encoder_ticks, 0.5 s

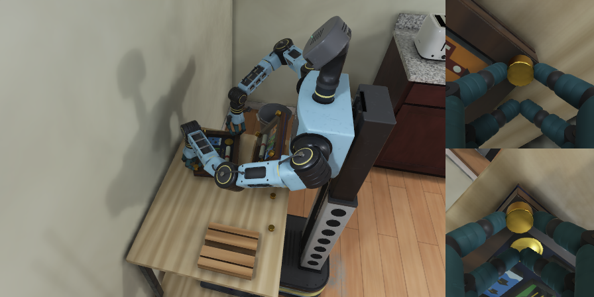R joints 76 68 -106 117 70 -64 -83, 387 -262 63, 3 4 -100, -74 67 0, 19, tips 19 -18 131, 19 18 131, -19 7 127, -19 -7 127. L joints 55 -1 -63 56 -133 87 95, 530 -15 63, 4 -3 -100, 69 72 0, 19, tips 18 18 131, 19 -17 131, -19 -6 127, -19 7 127. Torso joints 741. Base. Camera 180 797 1089, 17 -66 -73, -97 -23 -2
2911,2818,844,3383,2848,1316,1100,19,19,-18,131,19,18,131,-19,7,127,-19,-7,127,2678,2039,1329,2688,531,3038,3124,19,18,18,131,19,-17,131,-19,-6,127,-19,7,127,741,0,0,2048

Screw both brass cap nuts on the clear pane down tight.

2880,2834,880,3380,2815,1281,1983,4,19,-11,129,19,8,128,-19,9,128,-19,-9,128,2713,2074,1239,2726,653,3031,2261,4,19,10,129,18,-7,127,-19,-8,127,-19,8,127,741,0,0,2048
